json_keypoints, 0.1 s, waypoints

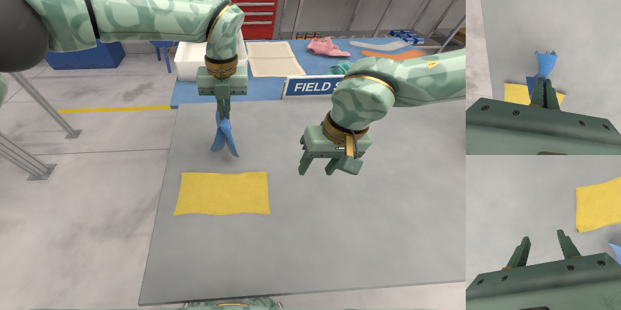R 406 -198 105, 0 0 -100, 0 100 0, 54. L 557 22 147, 1 -1 -100, 0 -100 1, 3. Base. Head 0 52. Camera 162 0 467, 62 0 -78, 0 -100 0
{"right": {"points": [405.9, -198.6, 224.6, 406.1, -235.2, 104.4, 406.0, -160.9, 104.7]}, "left": {"points": [556.4, 23.2, 267.5, 557.2, 10.5, 147.6, 557.1, 33.9, 147.4]}, "base": [0.0, 0.0, 0.000], "head": [0.000, 0.900]}

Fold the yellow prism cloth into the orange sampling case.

{"right": {"points": [405.8, -197.6, 224.5, 405.8, -234.1, 104.4, 406.1, -159.9, 104.7]}, "left": {"points": [548.7, 40.4, 297.6, 549.1, 27.5, 177.6, 549.0, 52.8, 177.6]}, "base": [0.0, 0.3, 0.000], "head": [0.008, 0.899]}
